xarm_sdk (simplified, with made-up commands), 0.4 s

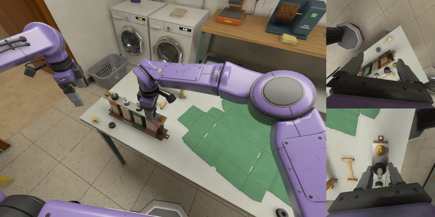R 486 111 157, 0 0 -100, -99 13 0, 44. L 470 384 252, 0 0 -100, 92 38 0, 93. Base. Camera 125 12 649, 62 8 -78, 13 -99 0
right.set_servo_cartesian([485.6, 110.6, 157.1, -179.8, 0.1, -97.7])
right.set_gripper_position(398)
left.set_servo_cartesian([469.7, 384.4, 252.2, -179.9, -0.2, 112.6])
left.set_gripper_position(844)
base.move(0.0, 0.0, 0.0)

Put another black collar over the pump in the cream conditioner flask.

right.set_servo_cartesian([485.8, 85.8, 222.2, -179.9, 0.1, -94.2])
right.set_gripper_position(850)
left.set_servo_cartesian([482.1, 336.1, 144.4, -180.3, -0.3, 140.6])
base.move(-0.1, 0.0, 0.0)
